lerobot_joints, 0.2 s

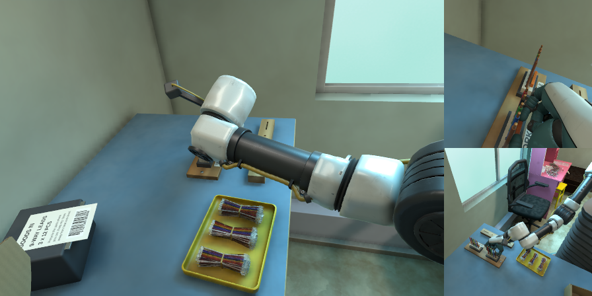R joints 28 3 64 -28 -61 83, 613 -332 41, 37 12 -92, 34 -94 1, 10, tips 18 29 104, 18 65 106, 6 43 74, -10 40 66, -21 39 59. Torso joints 404. Camera 259 67 415, 50 -64 -58, -82 -56 -10
{"j1.pos": 28.5, "j2.pos": 3.3, "j3.pos": 64.4, "j4.pos": -28.4, "j5.pos": -61.4, "j6.pos": 83.5, "grip.pos": 10, "thumb_x.pos": 17.9, "thumb_y.pos": 29.2, "thumb_z.pos": 104.1, "index_x.pos": 17.8, "index_y.pos": 64.9, "index_z.pos": 106.1, "middle_x.pos": 6.4, "middle_y.pos": 43.4, "middle_z.pos": 73.9, "ring_x.pos": -9.6, "ring_y.pos": 40.0, "ring_z.pos": 65.8, "little_x.pos": -21.5, "little_y.pos": 39.2, "little_z.pos": 59.5, "t1.pos": 404.2}

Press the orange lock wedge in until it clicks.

{"j1.pos": 28.5, "j2.pos": 3.3, "j3.pos": 62.2, "j4.pos": -28.5, "j5.pos": -60.2, "j6.pos": 84.3, "grip.pos": 15, "thumb_x.pos": 16.9, "thumb_y.pos": 26.2, "thumb_z.pos": 108.1, "index_x.pos": 16.8, "index_y.pos": 67.4, "index_z.pos": 109.1, "middle_x.pos": 6.3, "middle_y.pos": 43.7, "middle_z.pos": 73.5, "ring_x.pos": -9.7, "ring_y.pos": 40.1, "ring_z.pos": 65.7, "little_x.pos": -21.2, "little_y.pos": 39.3, "little_z.pos": 58.9, "t1.pos": 403.5}
